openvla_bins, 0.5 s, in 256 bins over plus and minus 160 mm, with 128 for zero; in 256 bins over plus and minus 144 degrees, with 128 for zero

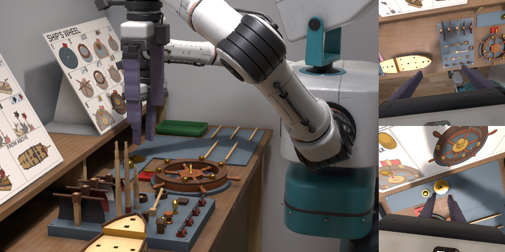R -129 33 1762, -7 94 34, 67 -21 71, 38. L -82 -35 1199, 1 96 27, 26 -27 93, 128. Base. Camera 584, -1 -96 -27

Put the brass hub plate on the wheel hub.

112 138 140 128 124 127 76 128 128 128 128 128 128 255 128 128 128
